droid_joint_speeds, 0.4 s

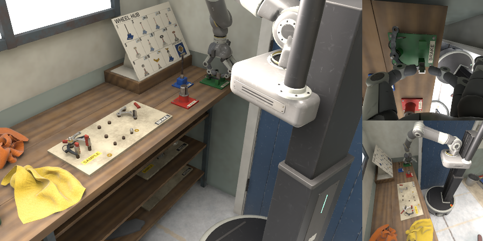R joints -7 68 -42 91 43 52 90, 598 -230 56, -2 -4 -100, -95 -30 3, 26, tips 0 -26 158, 30 122 159, 0 23 160, -30 123 158. Torso joints 912. Base. Camera -490 849 768, 66 -52 -54, -61 -80 2

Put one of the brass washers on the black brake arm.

[-0.05, -0.09, -0.05, 0.06, -0.06, 0.05, 0.01, 0.86, 0.000, 0.006, 0.002, 0.000, 0.002, -0.003, 0.000, -0.008, 0.003, 0.000, 0.000, 0.000, 0.000, 0.000, 0.000, 0.000]
